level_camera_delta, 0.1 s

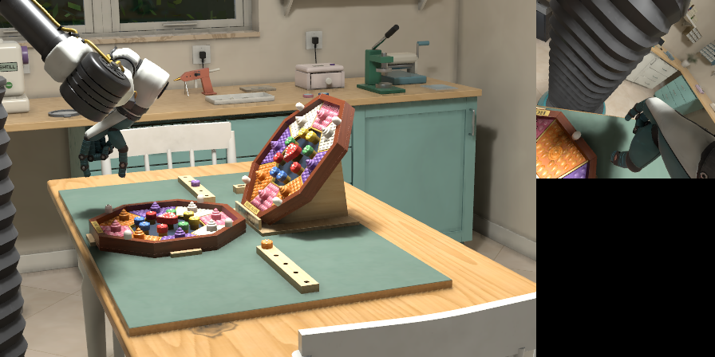R -363 433 1885, -1 100 0, -99 -1 13, 41, tips 15 9 124, 15 85 125, 6 44 71, -10 41 62, -22 40 56. Base. Camera 1331, 0 24 97, 100 2 0

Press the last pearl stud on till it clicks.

R493492531500505500502t500498500i500501500m500500504r500500502l501500501 B500500500
